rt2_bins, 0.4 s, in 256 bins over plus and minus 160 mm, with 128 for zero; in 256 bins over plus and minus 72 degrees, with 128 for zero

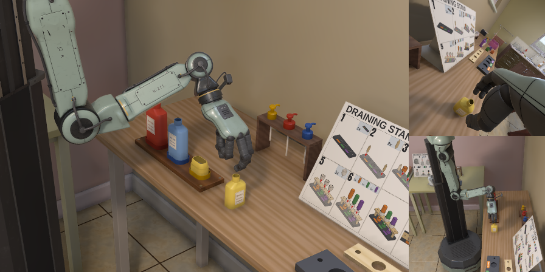R 439 246 137, 0 0 -100, 91 -42 0, 53, tips 19 20 149, 30 92 150, 8 92 150, -13 48 80. Base. Camera 962 -1043 983, -37 79 -49, 90 43 2

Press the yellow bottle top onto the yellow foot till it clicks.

0 143 121 124 128 128 123 137 128 128 128 128 128 128 128 128 128 128 128 128 128 128 128
